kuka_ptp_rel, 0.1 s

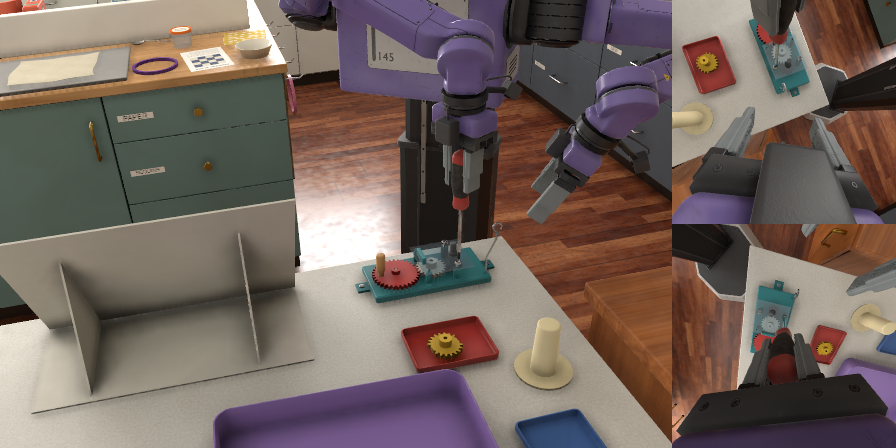R joints 121 -16 66 77 -27 -81 130, 387 172 205, -1 1 -100, 47 88 0, 30. L joints 105 104 70 134 -48 -84 -33, 345 290 168, 6 -49 -87, -99 -12 0, 80. Torso joints 771. Base. Camera 1338 428 730, -76 -39 -52, -43 90 -6

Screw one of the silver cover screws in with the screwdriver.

R: PTP_REL {A1 -2.38, A2 0.68, A3 2.27, A4 -0.11, A5 -2.26, A6 -2.73, A7 -10.03}
R: GRIP(20.2)
L: PTP_REL {A1 0.00, A2 0.15, A3 0.02, A4 0.11, A5 -0.02, A6 -0.03, A7 -0.01}
